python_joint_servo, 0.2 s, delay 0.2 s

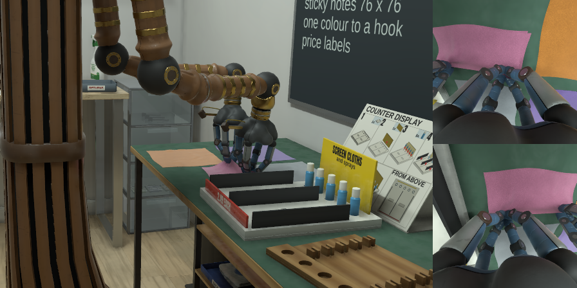R joints -9 4 -15 84 12 -88 -22, 516 -7 45, -6 17 -98, 71 70 8, 0, tips 0 -9 180, 10 1 180, -2 9 183, -13 2 179. L joints -17 0 12 89 10 -92 -40, 515 158 45, -7 -17 -98, -71 70 -7, 0, tips 0 9 180, 11 1 182, -2 -10 183, -14 -3 179. Torso joints 643. Base. Camera -239 -1674 548, 35 91 -23, 94 -35 4
right.servo_j([-0.156, 0.077, -0.254, 1.468, 0.204, -1.528, -0.376])
right.gripper.move(0.000)
right.move_thumb(0.000, -0.009, 0.180)
right.move_index(0.010, 0.001, 0.180)
right.move_middle(-0.002, 0.009, 0.183)
right.move_ring(-0.013, 0.002, 0.179)
left.servo_j([-0.293, -0.002, 0.217, 1.556, 0.180, -1.605, -0.701])
left.gripper.move(0.000)
left.move_thumb(0.000, 0.009, 0.180)
left.move_index(0.011, 0.001, 0.182)
left.move_middle(-0.002, -0.010, 0.183)
left.move_ring(-0.014, -0.003, 0.179)
torso.move(0.643)
base.move(0.000, 0.000, 0.000)

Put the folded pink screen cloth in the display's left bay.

right.servo_j([-0.155, 0.070, -0.254, 1.508, 0.201, -1.564, -0.371])
right.move_thumb(0.000, 0.015, 0.164)
right.move_index(-0.021, 0.000, 0.157)
right.move_middle(0.000, -0.029, 0.158)
right.move_ring(0.017, 0.000, 0.158)
left.servo_j([-0.292, -0.010, 0.216, 1.597, 0.182, -1.640, -0.693])
left.move_thumb(0.000, -0.014, 0.165)
left.move_index(-0.024, 0.000, 0.156)
left.move_middle(0.000, 0.028, 0.158)
left.move_ring(0.017, 0.000, 0.159)
